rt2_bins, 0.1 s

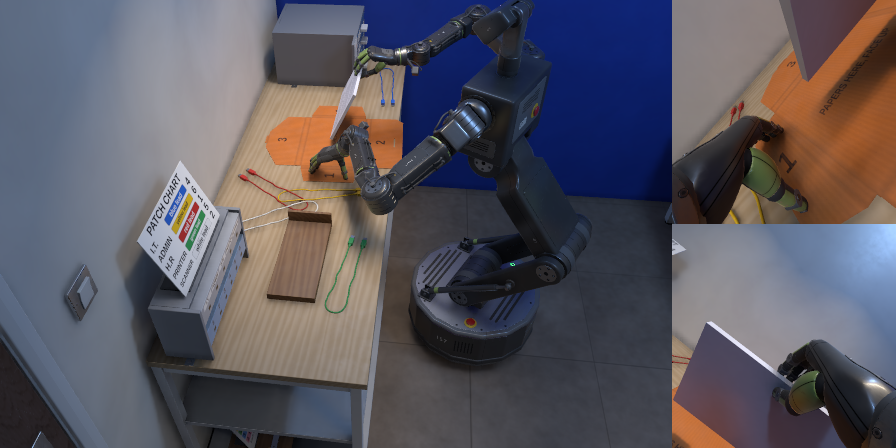R 536 49 265, 59 46 -66, 48 45 75, 6, tips 15 33 124, 23 55 125, 4 53 125, -12 51 119, -27 52 109. L 481 302 14, 3 0 -100, -98 -18 -3, 96, tips 15 11 123, 21 -106 124, 4 -109 125, -13 -107 122, -28 -104 102. Base. Camera -576 1599 1351, 45 -56 -69, -80 -60 -4

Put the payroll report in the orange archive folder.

0 127 128 128 128 128 128 255 128 128 128 128 128 128 128 128 128 128 128 128 128 128 128 121 125 128 128 128 128 0 128 128 128 128 128 128 128 128 128 128 128 128 128 128 128 128 128 128
